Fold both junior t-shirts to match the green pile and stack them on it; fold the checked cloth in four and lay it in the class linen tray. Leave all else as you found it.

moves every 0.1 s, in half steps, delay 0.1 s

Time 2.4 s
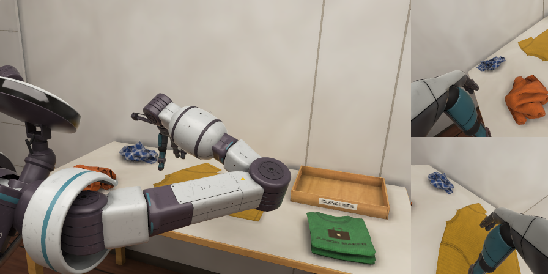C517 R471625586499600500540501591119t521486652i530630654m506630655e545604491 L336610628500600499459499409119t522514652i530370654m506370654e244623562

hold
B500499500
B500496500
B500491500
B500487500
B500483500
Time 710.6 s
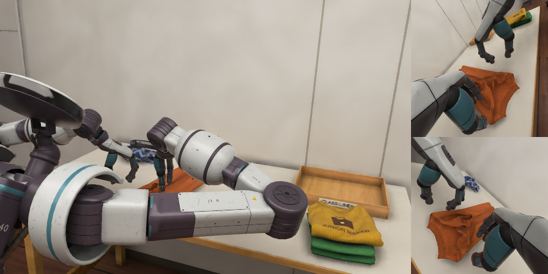C517 R465641568500600499506501600040t521528653i530588655m506588654e553614472 L423646586497600498412496452040t521472653i530412655m505412654e293613606

R469560487494510500500 L508544493500488500500
R475556491496508500500 L508538493499490503500
R481544497 L506532493499492503500
R488530498498502501500 L505520496
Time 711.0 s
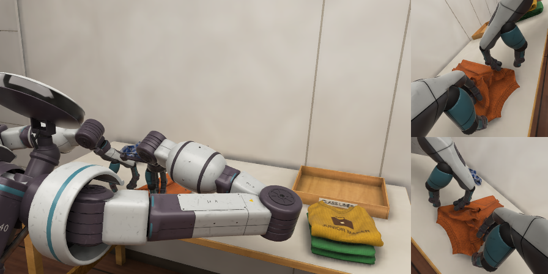C517 R459654565500600496512504599040t521528653i530588655m506588654e552619478 L425655585496600497417495445040t521472653i530412655m505412654e296616607

R493514499498502501500 L501510497500498500500
L499504498
hold
hold
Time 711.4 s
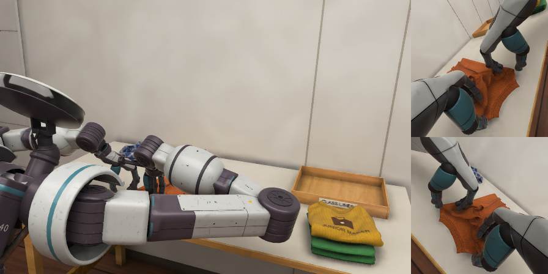C517 R457656565499600495513505599040t521528653i530588655m506588654e551622480 L425657584496600497418495443040t521472653i530412655m505412654e297618607

hold
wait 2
R502500499e502492495
hold
hold
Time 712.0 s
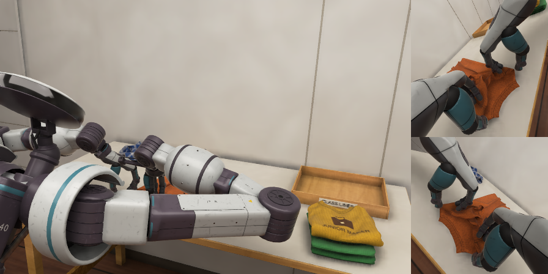C517 R458656565500600495513505599040t521528653i530588655m506588654e551621480 L425657584496600497418495443040t521472653i530412655m505412654e297618607

hold
hold
R500506500 L500506500502500499500
R500512500502500499500 L499512498
R500516500 L497516499501500497500
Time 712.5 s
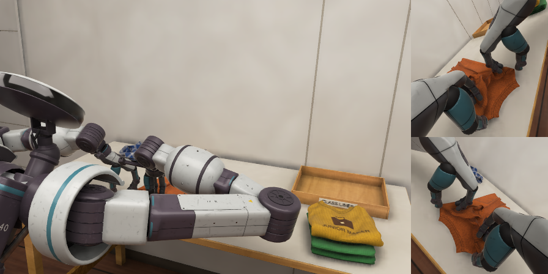C517 R458657565500600495513505599040t521528653i530588655m506588654e551621479 L425658584496600497418495443040t521472653i530412655m505412654e297618607

R501518502504500500500 L497516499
R499520503 L497518499501500497500
R501518502 L499518498501500497500
R501516502502500499500 L498516501501500497500
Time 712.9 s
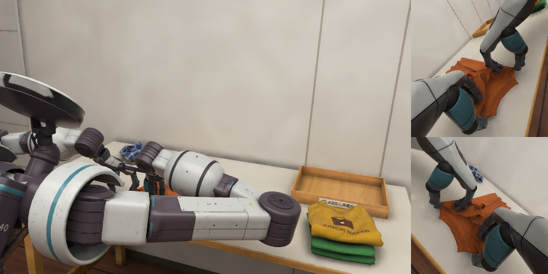C517 R458661565500600497513503599040t521528653i530588655m506588654e551623478 L425661584498600498418497443040t521472653i530412655m505412654e295620606

R501514502 L497514499501500497500
R500510500
hold
L500500500
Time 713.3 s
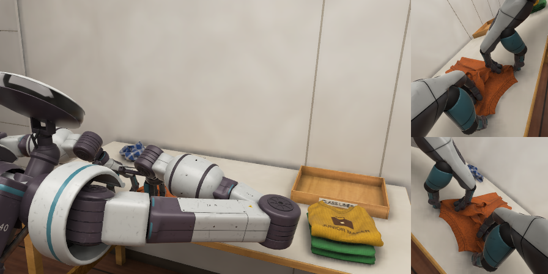C517 R458664565500600498513502599040t521528653i530588655m506588654e551625478 L425663584499600499418499443040t521472653i530412655m505412654e294623605

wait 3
L500502500
R501502502 L500504500
R501506502 L500504500
R500506500 L500504500
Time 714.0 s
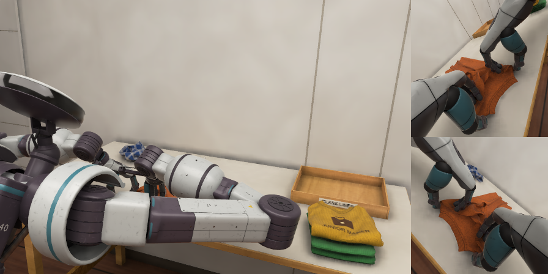C517 R458664565500600498513502599040t521528653i530588655m506588654e551625477 L425664584499600499418499443040t521472653i530412655m505412654e294623605

R500506500 L500506500
L500506500
R500504500500500500500
R500506500m500501501
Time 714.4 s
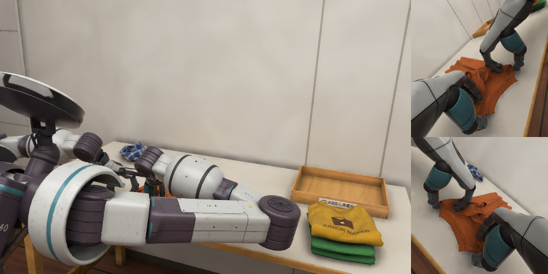C517 R458664565500600498513502599039t521528653i530588655m506588654e551626477 L425664584499600499418499443040t521472653i530412654m505412654e293623605

L500506500m501500501
hold
Ri501501500
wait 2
Rt500503500i500497500m500497500 L503506501t500497500i500503500m500503500
R500504504t500504500i500496500m500495500 L505504502t500495500i500504500m500505500
